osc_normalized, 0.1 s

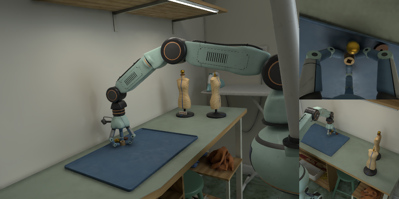R 626 117 5, -1 0 -100, -26 -97 1, 33, tips 0 -25 133, 21 12 133, -21 12 132. Base. Camera -126 884 419, 58 -79 -19, -81 -58 -9

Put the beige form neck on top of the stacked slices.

[0.000, 0.000, 0.000, 0.000, 0.000, 0.000, 0.62, 0.000, 0.024, 0.001, -0.031, -0.020, 0.000, 0.024, -0.013, 0.000, 0.000, 0.000, 0.000]
